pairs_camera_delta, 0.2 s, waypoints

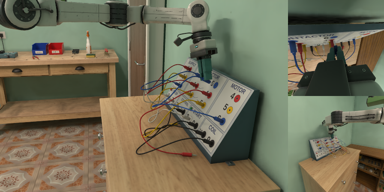R 218 -67 875, 12 99 4, 36 -1 -93, 11. Base. Camera 451, 1 -94 -33

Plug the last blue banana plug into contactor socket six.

position x=+2 y=+1 z=+0 rotation rx=+0.0 ry=-0.1 rz=+0.2 grip=-11 | base forward=+0 left=+0 turn_left=+0.0
